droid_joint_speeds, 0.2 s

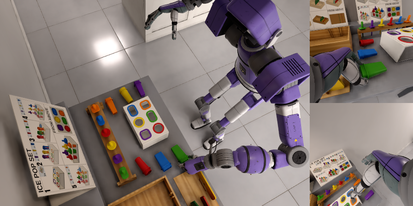R joints 35 131 33 138 -90 62 -40, 428 -179 455, 58 45 -68, 63 -78 2, 96, tips 15 -12 123, 21 106 124, 4 106 125, -13 107 122. L joints 33 59 -18 111 55 -47 43, 493 249 28, 5 -46 -89, -100 -9 0, 30, tips 15 -16 125, 15 -79 125, 6 -44 74, -10 -40 66. Torso joints 424. Base. Camera 788 426 1234, -23 -38 -90, -89 45 3

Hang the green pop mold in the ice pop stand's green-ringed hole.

[0.00, 0.00, 0.00, 0.00, 0.00, 0.00, 0.00, 0.00, 0.000, 0.000, 0.000, 0.000, 0.000, 0.000, 0.000, 0.000, 0.000, 0.000, 0.000, 0.000, 0.00, 0.00, 0.00, 0.00, 0.00, 0.00, 0.00, 0.72, 0.002, -0.010, -0.002, 0.002, 0.016, -0.002, 0.000, 0.000, 0.000, 0.000, 0.000, 0.000, 0.000, 0.000, 0.000, 0.00]
